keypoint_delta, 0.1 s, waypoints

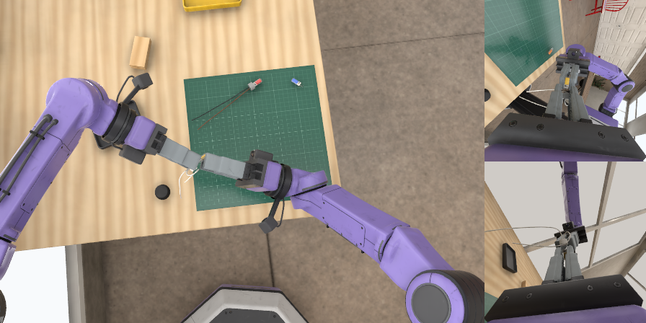R -58 819 127, -91 -36 20, 35 -93 -6, 9. L -92 804 130, 79 50 -35, 46 -87 -20, 16. Camera 997, 0 99 16, 100 0 0

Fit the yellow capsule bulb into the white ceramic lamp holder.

R497500498505490500499507501 L500500500493514503508486496
